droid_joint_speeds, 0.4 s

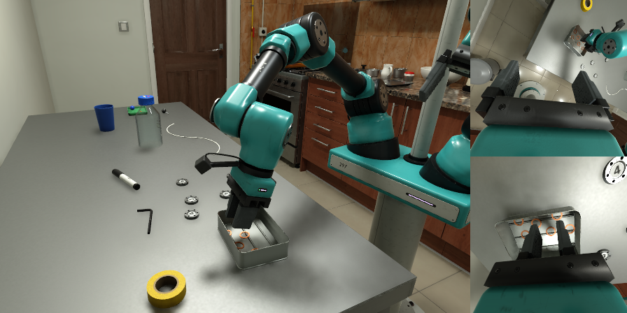R joints -19 63 62 144 -52 48, 757 64 52, 29 -6 -95, -19 -98 0, 28. L joints -8 0 126 -40 25 -129, 524 303 303, 57 -9 -81, 22 -94 26, 94. Camera 1044 505 407, -49 -78 -39, -85 53 1

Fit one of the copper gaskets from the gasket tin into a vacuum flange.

[0.02, 0.07, 0.02, -0.04, 0.08, 0.05, 0.70, 0.00, 0.00, 0.00, 0.00, 0.00, 0.00, 0.00]
